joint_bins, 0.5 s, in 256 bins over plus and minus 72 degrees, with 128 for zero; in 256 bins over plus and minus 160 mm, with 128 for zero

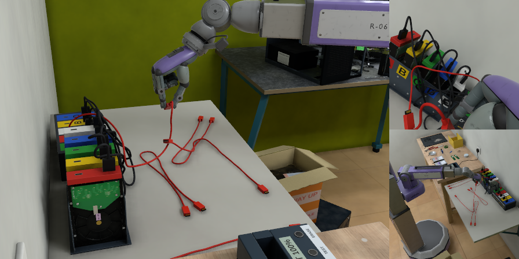R joints 44 89 72 25 -56 -32, 574 -392 208, 9 7 -99, 95 -32 6, 0, tips 15 36 122, 16 60 122, 7 33 70, -8 29 64, -17 31 57. Torso joints 705. Base. Camera 1085 437 604, -52 -74 -43, -82 57 2

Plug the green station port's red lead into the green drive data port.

127 130 191 166 114 142 0 129 130 126 129 126 126 128 128 128 128 128 128 128 128 128 128 128 128 128
